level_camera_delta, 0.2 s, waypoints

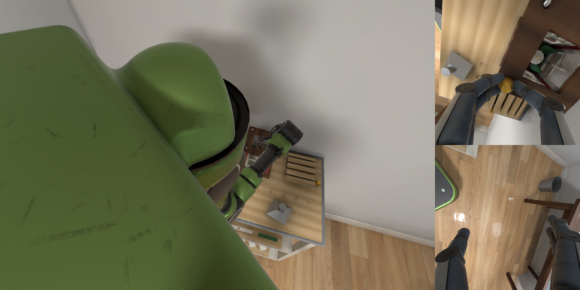R 404 888 -250, 43 90 2, 90 -43 3, 126, tips 0 -75 146, 12 74 147, -12 74 147. L 255 790 514, 0 100 -3, 1 3 100, 14, tips 0 16 144, 12 -14 146, -12 -16 146. Base. Head 68 55. Camera 998, 0 82 58, 100 0 0

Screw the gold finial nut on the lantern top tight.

R500500500i500500500m500500500 L500500500500507500486t500478489i500518492m500519492 B500500500
